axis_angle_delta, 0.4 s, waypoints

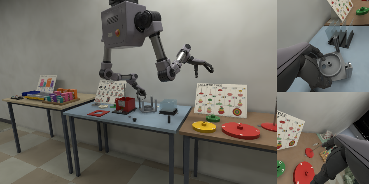R 480 -353 393, 5 -39 -92, 70 -64 31, 96, tips 15 -12 123, 26 105 124, 5 106 125, -16 106 122, -40 102 103. L 357 228 139, -14 -18 -97, -95 29 8, 34, tips 15 -13 124, 23 -80 125, 5 -44 75, -11 -40 66, -27 -38 59. Base. Camera -741 -953 524, 66 73 -20, 74 -67 -4

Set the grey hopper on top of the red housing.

right position: 0.0 0.0 0.0; rotation: 0.95 0.30 0.03 0.1; thumb: 0.0 0.0 0.0
left position: 5.3 -2.9 -4.0; rotation: -0.25 0.32 -0.91 15.6; gripper: 2.0; thumb: 0.0 -0.8 0.0; index: -0.1 1.2 0.0; middle: 0.0 0.0 0.0; ring: 0.0 0.0 0.0; little: 0.0 0.0 0.0
base: 0.0 0.0 0.0
